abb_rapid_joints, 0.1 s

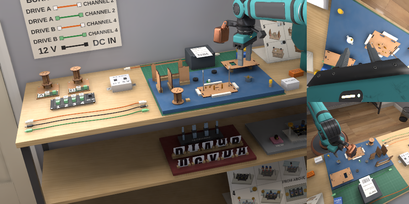R joints -30 -1 102 0 79 -28, 572 291 126, 0 1 -100, -84 54 1, 52. Camera -995 382 808, 86 17 -48, 15 -99 -8
MoveAbsJ [-29.5,-0.6,101.9,0.4,78.6,-28.0], vmax, fine, tool0;
g_MoveTo 51.8;

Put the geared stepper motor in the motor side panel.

MoveAbsJ [-26.9,1.0,104.0,-0.1,74.7,-43.1], vmax, fine, tool0;
